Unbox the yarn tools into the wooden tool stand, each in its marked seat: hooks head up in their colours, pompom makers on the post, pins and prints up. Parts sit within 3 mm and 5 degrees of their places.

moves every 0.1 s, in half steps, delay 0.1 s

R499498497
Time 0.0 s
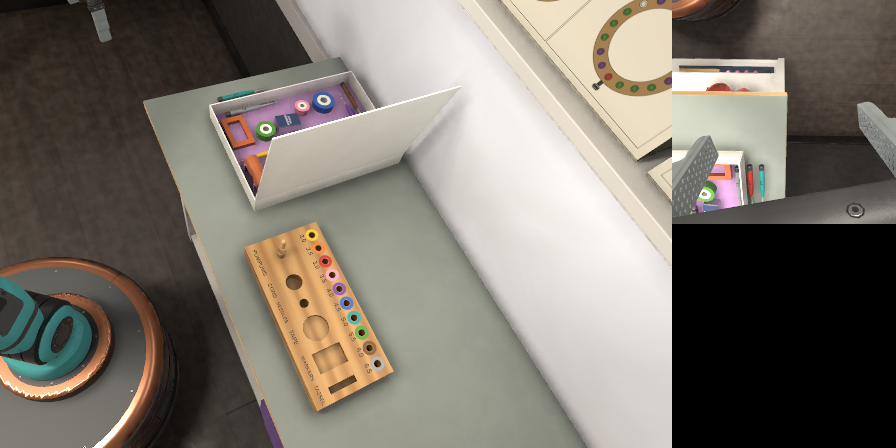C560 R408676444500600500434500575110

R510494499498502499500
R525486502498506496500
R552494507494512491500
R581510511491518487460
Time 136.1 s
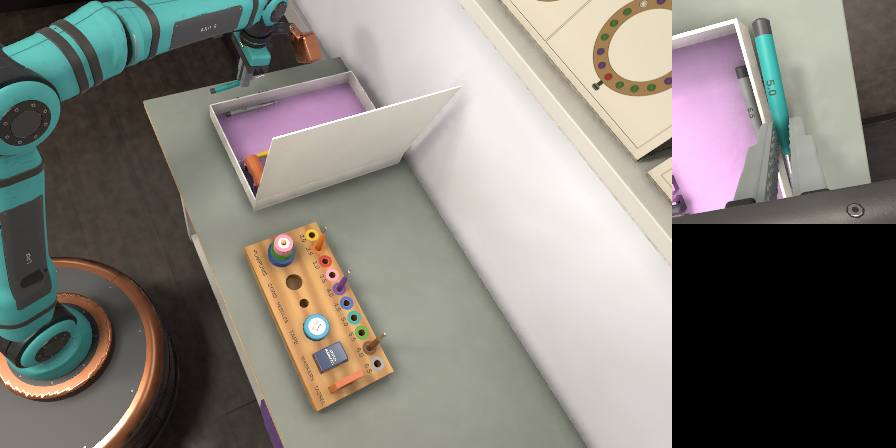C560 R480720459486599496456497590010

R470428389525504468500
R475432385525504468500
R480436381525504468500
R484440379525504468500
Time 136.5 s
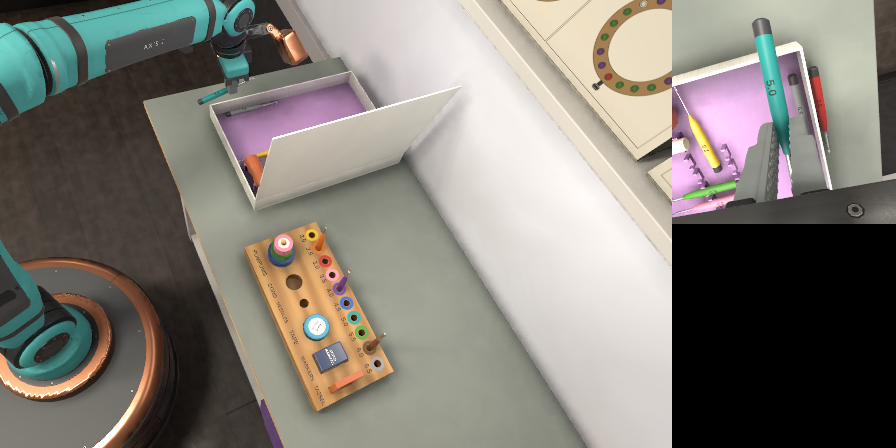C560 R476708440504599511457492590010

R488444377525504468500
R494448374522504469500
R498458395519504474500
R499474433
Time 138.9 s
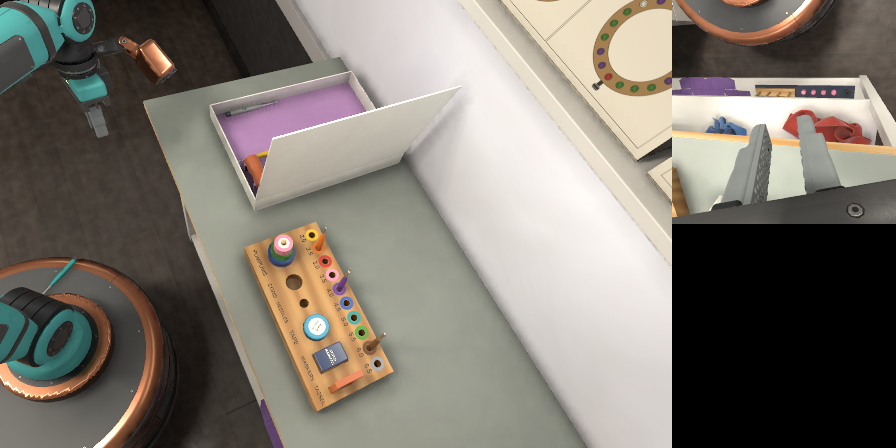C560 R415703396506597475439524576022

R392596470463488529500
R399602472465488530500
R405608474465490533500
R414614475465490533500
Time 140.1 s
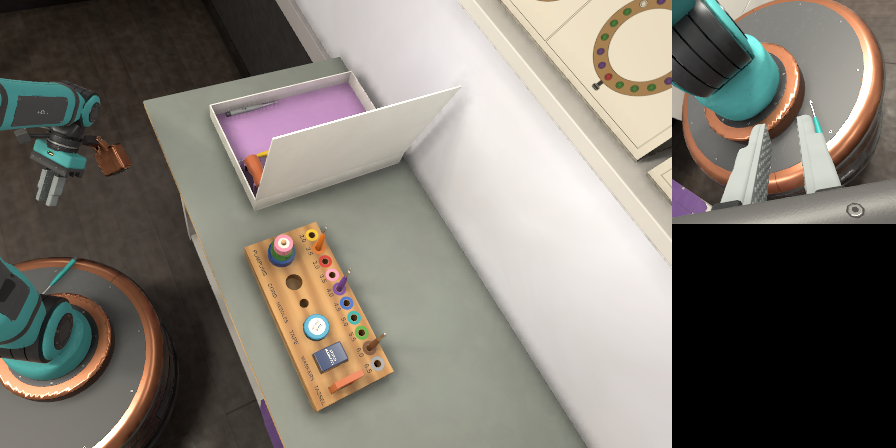C560 R377761384473562426415520548022

R483632482482498529500
R488632481483500527500
R494630480486500526500
R499626478487500525500
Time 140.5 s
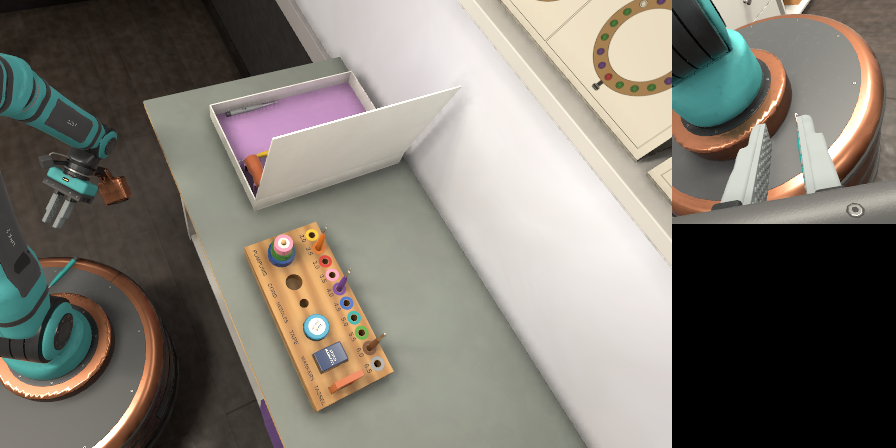C560 R374784381464547419412511545022

R506624480490500524500
R507614481491500518500
R508602479496502514500
R507582481
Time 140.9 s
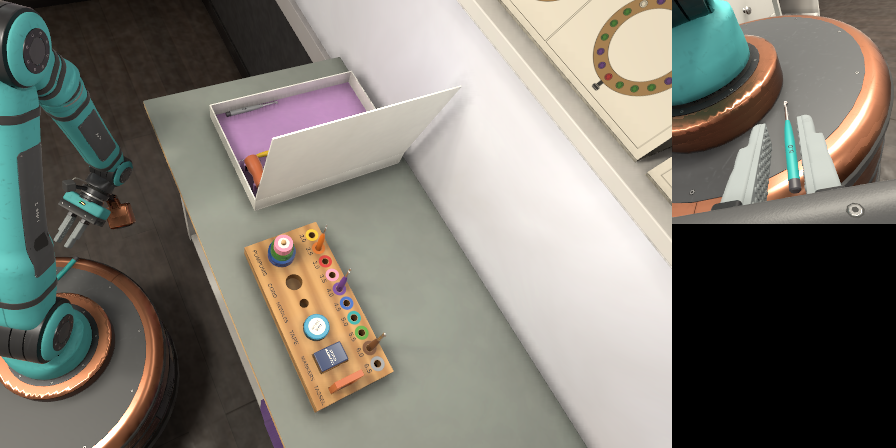C560 R375805378459535416411502545022

R506562483
R503538488
hold
hold
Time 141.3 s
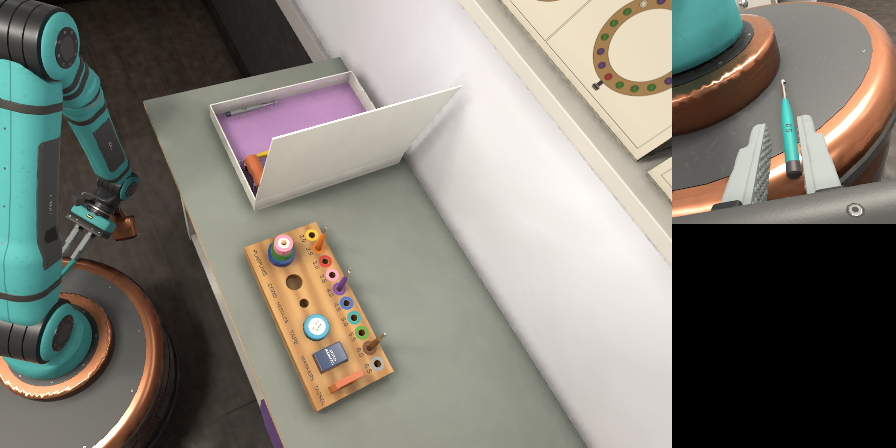C560 R376815376457534416411500546022

hold
R498512496
R497526493
R496536491
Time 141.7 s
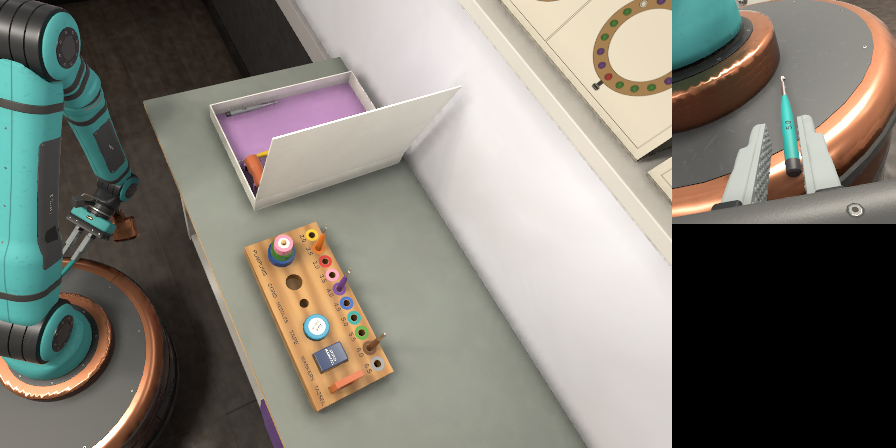C560 R376817375457534416411500546022

R496534491
R497524493
hold
hold
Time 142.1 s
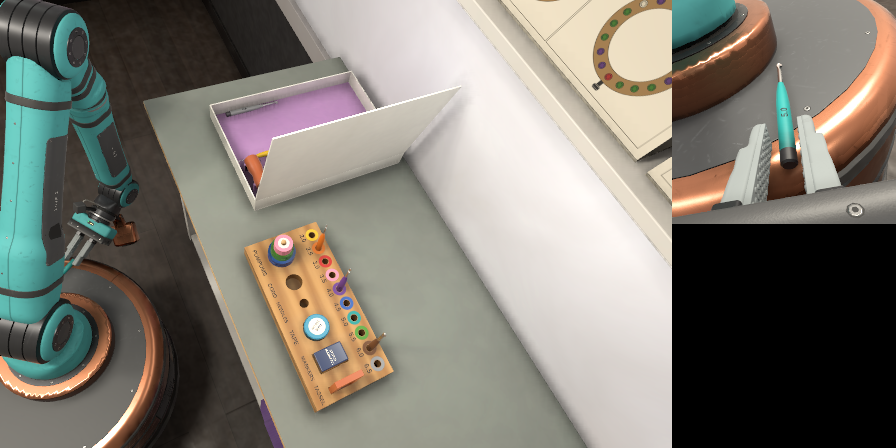C560 R375822374457534416411500545022

hold
R499498497500500500496
hold
R499498497500500500496
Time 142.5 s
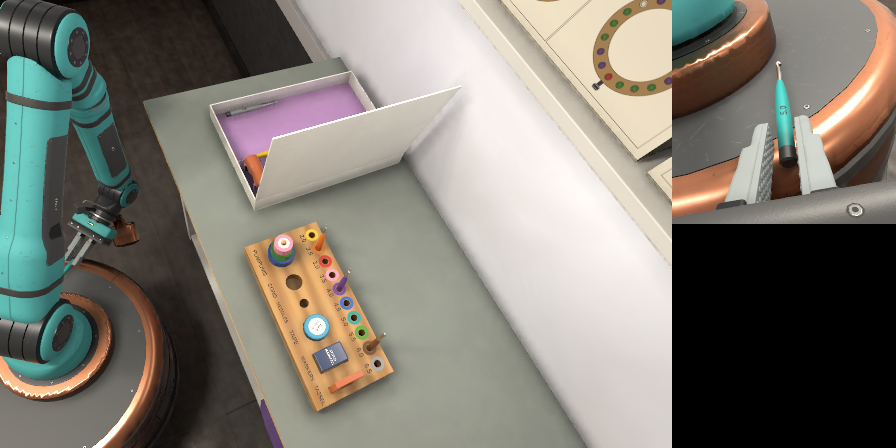C560 R375823374457534416411500545018

hold
R500498500500500500496
hold
R500498500500500500497
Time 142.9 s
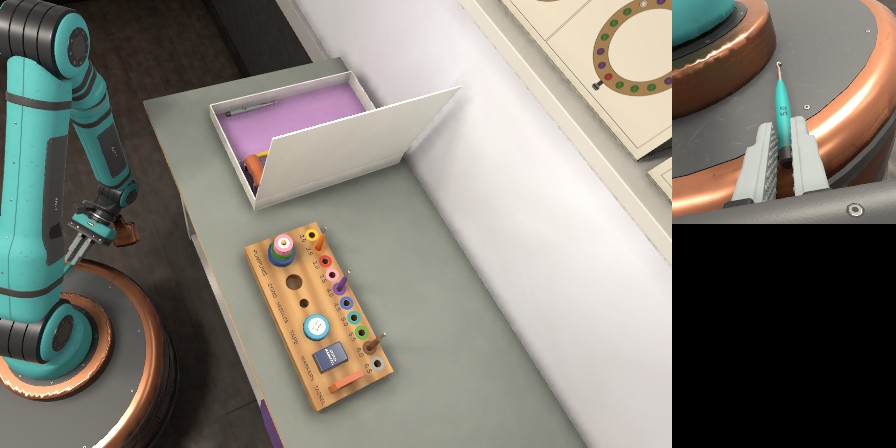C560 R375823374457534416411500545012

hold
R501498498500500500497
R501498498500500500497
R501498498500500500497
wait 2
R498480499
R502460501
R507432511506496499500
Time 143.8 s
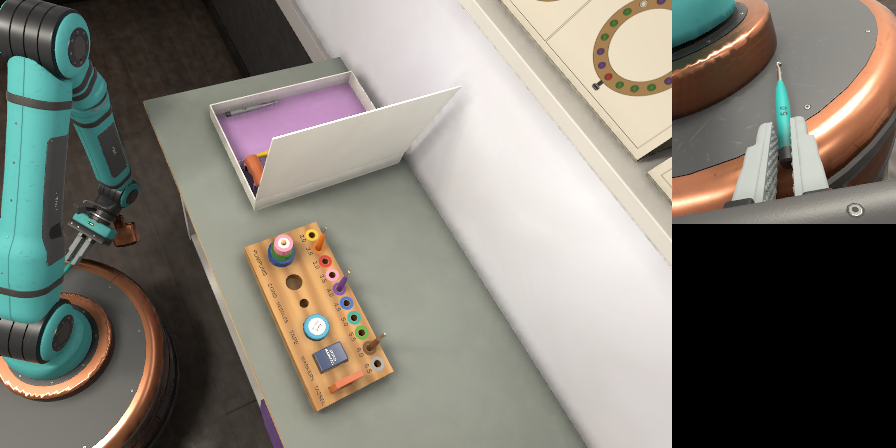C560 R375822374457534416411500545012

R515410526508490498500
R522394540511482497500
R530388550512476496500
R536386556513472494500
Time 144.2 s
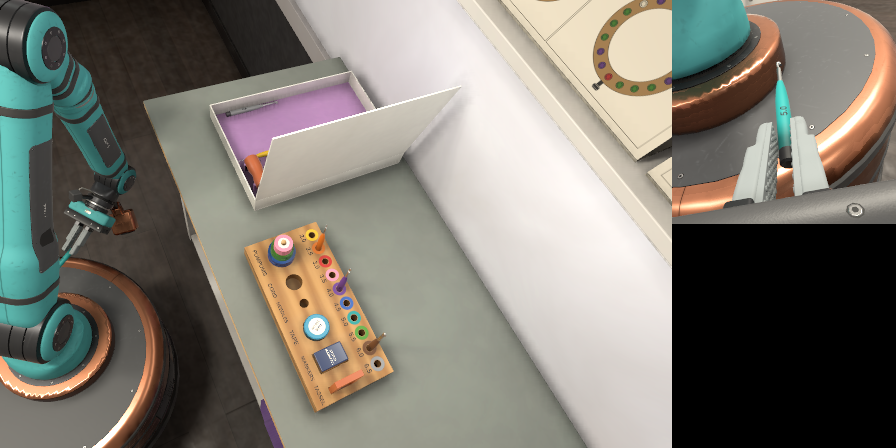C560 R377809378462538416409499541012

R541384559515470495500
R543384560512466496500
R546386562510464495500
R550388564508464495500
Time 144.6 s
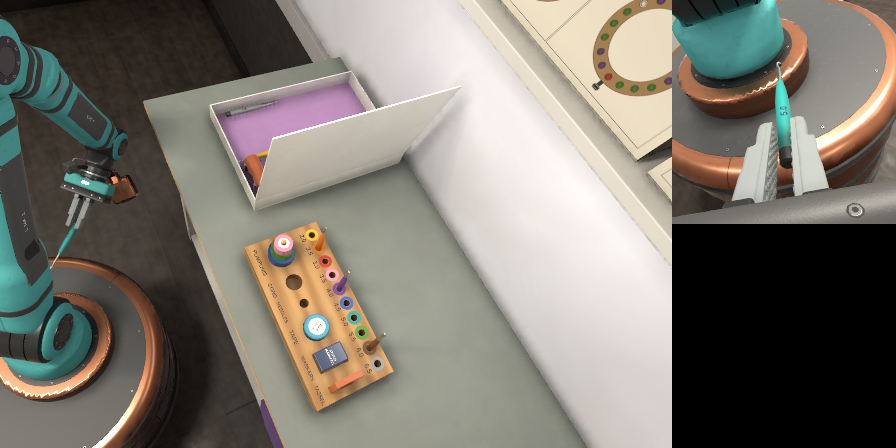C560 R383790388477546414403499525012

R551388565508464495500
R554386565505462496500
R557388564503460495500
R560388566500460496500
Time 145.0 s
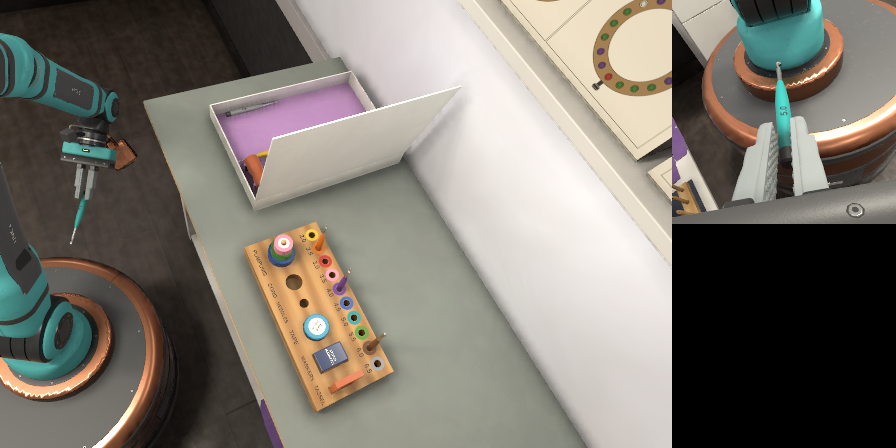C560 R392771399496551414400501505012

R563390565499458494500
R566392568496458495500
R571394568492458495500
R574396570490458494500
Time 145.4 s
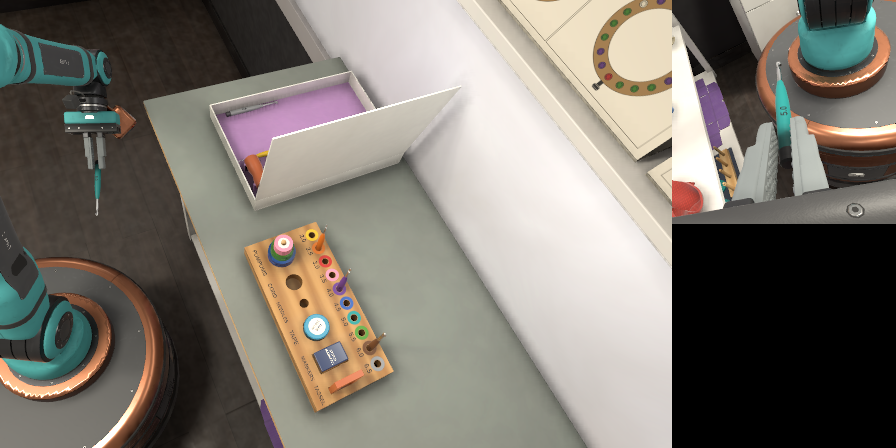C560 R402753410518552416402504481012

R579400571487458494500
R585406572485460493500
R591412573483460494500
R599424576480462494500
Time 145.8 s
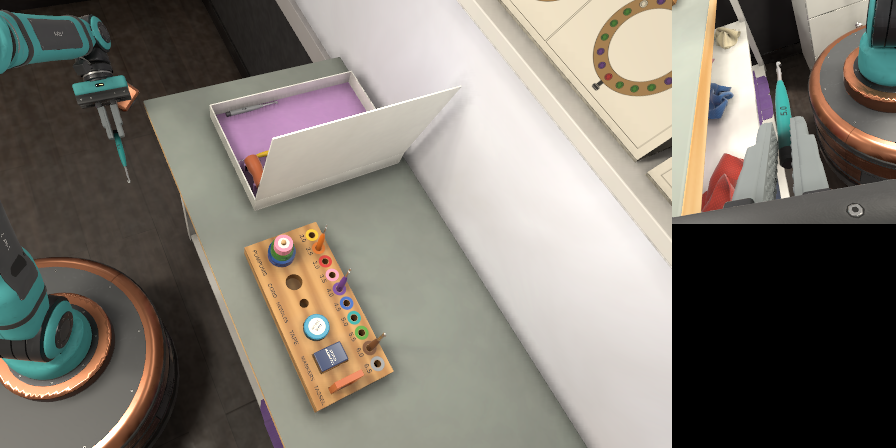C560 R415736422539546420409505459012

R603438576480466494500
R605468573483474497500
R604500568488484497500
R584534550
